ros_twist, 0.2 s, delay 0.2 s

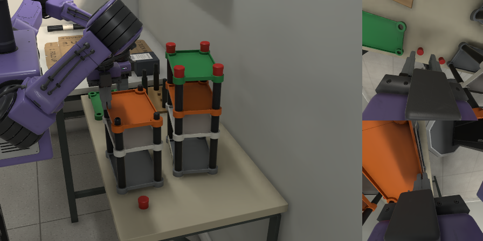R 301 40 239, 1 0 -100, -100 2 -1, 3. L 400 300 152, 0 0 -100, 8 -100 0, 38. Base. Camera 137 -1114 821, 29 83 -49, 95 -32 1

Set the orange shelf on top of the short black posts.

right_twist: {linear: {x: 0.000, y: 0.000, z: 0.000}, angular: {x: 0.00, y: 0.00, z: 0.00}}
right_gripper: {position: 0.022}
left_twist: {linear: {x: 0.000, y: 0.000, z: 0.000}, angular: {x: 0.00, y: 0.00, z: 0.00}}
left_gripper: {position: 0.038}
cmd_vel: {linear: {x: 0.000, y: 0.000}, angular: {z: 0.00}}
